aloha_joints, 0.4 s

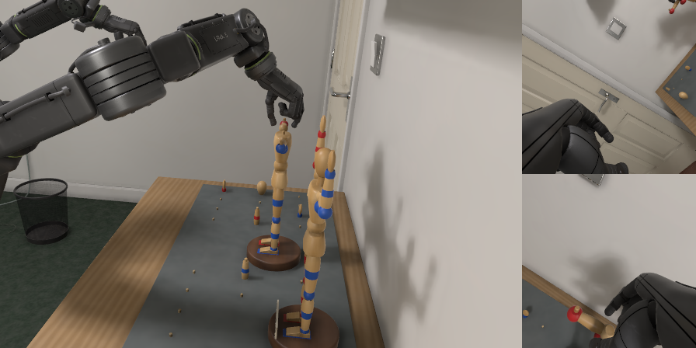R joints 136 53 -124 84 83 -78 77, 595 -384 304, 12 13 -98, 68 -73 -1, 18, tips 13 18 105, 12 61 105, 5 36 62, -9 34 55, -18 33 50. L joints 116 56 -82 109 83 -63 17, 542 167 371, 42 1 -91, -72 61 -33, 17, tips 13 -19 104, 12 -60 105, 6 -37 62, -8 -33 55, -18 -33 50. Torso joints 587. Base. Camera -20 -1006 538, 62 69 -38, 76 -65 6
[2.025, 0.977, -1.424, 1.900, 1.450, -1.104, 0.301, 0.21, 0.013, -0.019, 0.104, 0.012, -0.060, 0.105, 0.006, -0.037, 0.062, -0.008, -0.033, 0.055, -0.018, -0.033, 0.050, 2.378, 0.920, -2.170, 1.465, 1.456, -1.353, 1.342, 0.22, 0.013, 0.018, 0.105, 0.012, 0.061, 0.105, 0.005, 0.036, 0.062, -0.009, 0.034, 0.055, -0.018, 0.033, 0.050, 0.587, 0.000, 0.000, 0.000]

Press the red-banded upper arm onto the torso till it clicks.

[2.025, 0.977, -1.424, 1.900, 1.450, -1.104, 0.300, 0.21, 0.013, -0.020, 0.104, 0.012, -0.060, 0.105, 0.006, -0.037, 0.062, -0.008, -0.033, 0.055, -0.018, -0.033, 0.049, 2.412, 1.067, -2.111, 1.564, 1.493, -1.263, 1.204, 0.22, 0.013, 0.018, 0.105, 0.012, 0.060, 0.105, 0.005, 0.036, 0.062, -0.009, 0.034, 0.055, -0.017, 0.033, 0.049, 0.587, 0.000, 0.000, 0.000]
